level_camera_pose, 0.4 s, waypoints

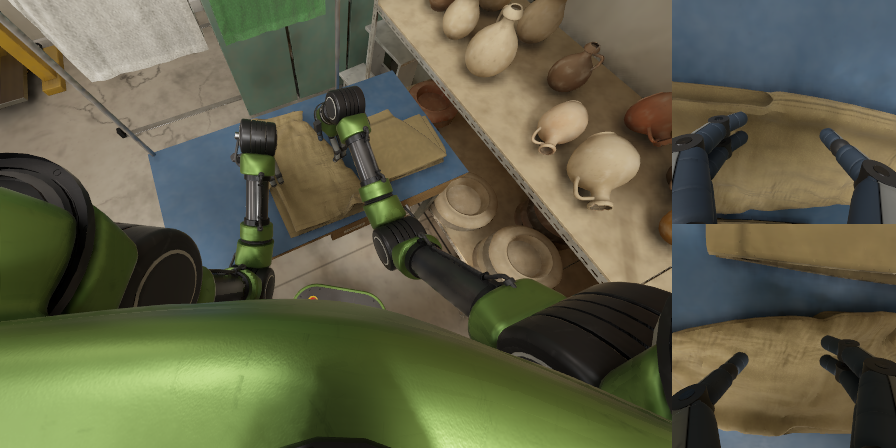R -22 673 523, 0 100 0, 60 0 -80, 79, tips 0 -49 146, 12 48 147, -12 47 147. L -202 672 435, 0 100 0, -44 0 90, 79, tips 0 49 146, 12 -48 146, -12 -48 147. Base. Camera 1549, 0 94 35, 100 0 0
R495668381500600500560500420079t500500500i500500500m500500500 L450668359500600500456500590079t500500500i500500500m500500500 B500500500

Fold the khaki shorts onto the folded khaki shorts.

R494682380500600500560500420080 L450682359500600500456500590080
